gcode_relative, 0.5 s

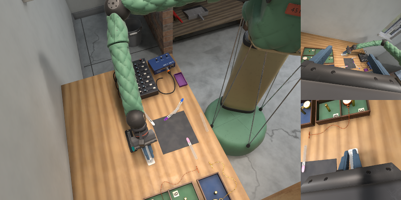R 701 -512 878, 46 37 -80, 62 -78 -1, 12. L 738 -25 1431, 7 -94 -32, -94 -17 29, 110. Camera 1014 -342 1896, -51 -21 -83, -27 96 -8

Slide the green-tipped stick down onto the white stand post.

T1 G91 G1 X4.3 Y-0.5 Z-7.8 A0.0 B0.0 C0.0 S8.4
T2 G91 G1 X-0.7 Y0.8 Z0.4
